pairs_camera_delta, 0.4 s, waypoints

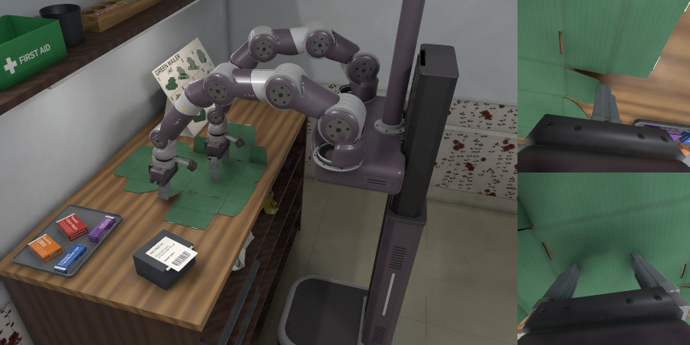R -138 -13 1575, 1 82 57, -30 55 -78, 94. L -301 71 1415, -11 80 59, -30 54 -79, 0. Base. Camera 908, -1 -82 -57

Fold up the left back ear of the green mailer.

R: position x=+1 y=+4 z=+3 rotation rx=+0.3 ry=+0.2 rz=-0.2 grip=+1 | L: position x=+8 y=-40 z=+5 rotation rx=+0.3 ry=+0.2 rz=-0.4 | base forward=+0 left=+0 turn_left=+0.0
